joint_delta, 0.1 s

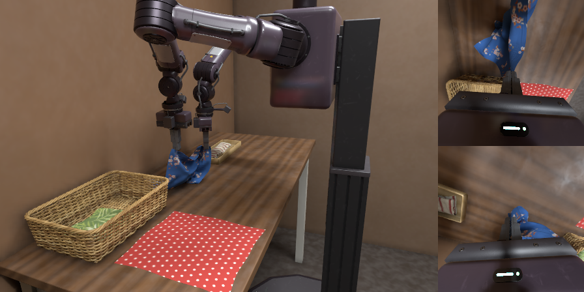R joints 106 11 -125 104 -56 8 -26, 413 -32 136, 0 0 -100, -45 89 -1, 2. L joints 107 40 -118 112 -66 7 73, 438 147 184, 1 -7 -100, -100 -4 0, 0. Torso joints 782. Base. Camera -113 1038 489, 39 -88 -29, -92 -40 -3

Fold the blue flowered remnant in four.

R530516497526502498448501 L508500502514494485507499 B500500500
